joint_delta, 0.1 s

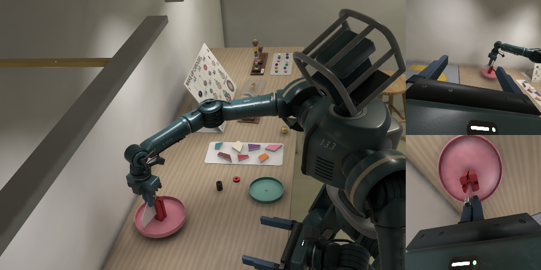R joints 86 23 -90 46 -91 86 160, 625 -231 136, 0 1 -100, -68 74 1, 2. L joints 11 34 33 135 -92 72 -13, 410 262 394, 75 -66 -7, -66 -75 0, 110. Torso joints 410. Base. Camera 619 872 1171, -16 -79 -59, -95 28 -12

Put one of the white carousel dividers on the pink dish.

R475494496487493473494498
